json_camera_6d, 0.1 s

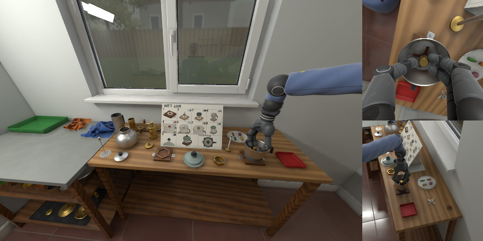R 437 150 700, 1 88 48, -22 -47 85, 27, tips 0 -25 177, 15 24 178, -15 24 178. Base. Camera 577, 0 -87 -49
{"arm": {"position": [0.437, 0.150, 0.700], "rotation": [-0.975, 0.111, -0.190, -0.220, -0.471, 0.854], "gripper": 0.027, "thumb": [0.000, -0.025, 0.177], "index": [0.015, 0.024, 0.178], "middle": [-0.015, 0.024, 0.178]}, "base": [0.000, 0.000, 0.000]}

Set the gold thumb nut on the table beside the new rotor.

{"arm": {"position": [0.436, 0.151, 0.700], "rotation": [-0.996, -0.035, 0.086, 0.092, -0.481, 0.872], "gripper": 0.027, "thumb": [0.000, -0.025, 0.176], "index": [0.015, 0.023, 0.178], "middle": [-0.015, 0.024, 0.178]}, "base": [0.000, 0.000, 0.000]}
